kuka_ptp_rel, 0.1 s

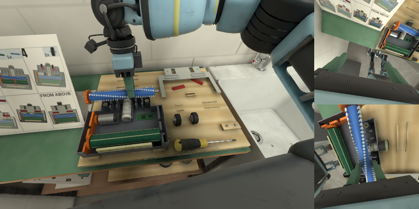R joints 138 7 -103 77 -58 89 -20, 491 7 128, -22 1 -98, 97 -8 -22, 35. L joints 162 58 -89 115 128 -113 65, 358 278 311, 0 0 -100, 0 -100 0, 110. Torso joints 376. Base. Head -12 52. Camera 199 -16 411, 60 -13 -79, -21 -98 0

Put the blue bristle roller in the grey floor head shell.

R: PTP_REL {A1 -0.62, A2 0.87, A3 0.80, A4 3.06, A5 1.86, A6 -0.38, A7 2.07}
R: GRIP(24.4)
